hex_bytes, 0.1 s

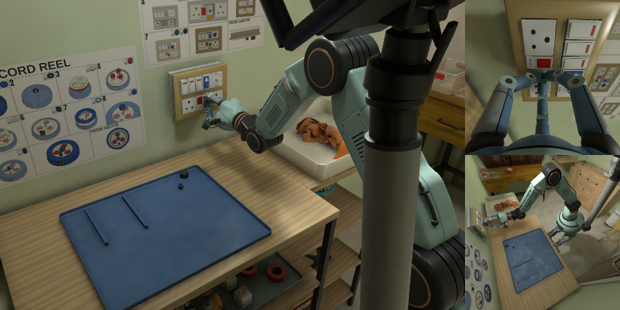R -63 477 1076, -60 -2 80, 41 -87 28, 9, tips 0 -11 146, 11 6 146, -11 7 146. Base. Camera 663, 1 53 85, 100 -1 0

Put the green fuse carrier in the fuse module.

8027FF80A800800800FFF800800800800800800800800800800800800
